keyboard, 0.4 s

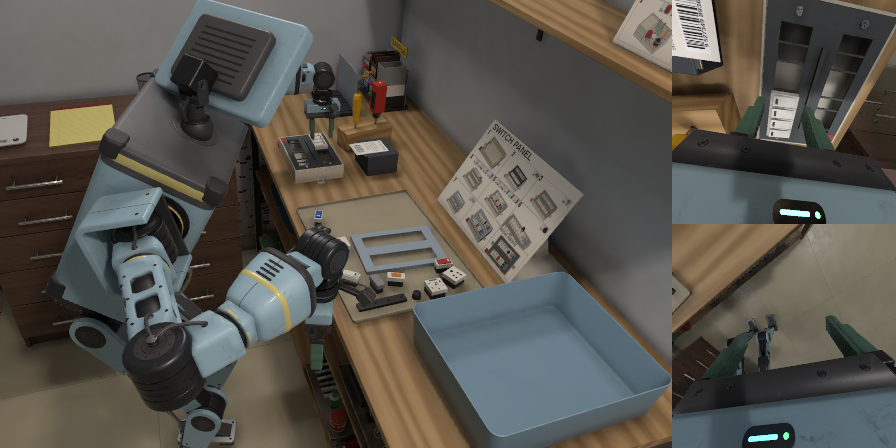R -1 833 775, 0 100 0, -4 0 -100, 110. L -14 925 1782, 0 100 1, -97 0 -23, 51. Base. Camera 1027, 2 59 81, 100 -4 0

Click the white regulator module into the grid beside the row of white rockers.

L> d40 r45 s48 e19 z3
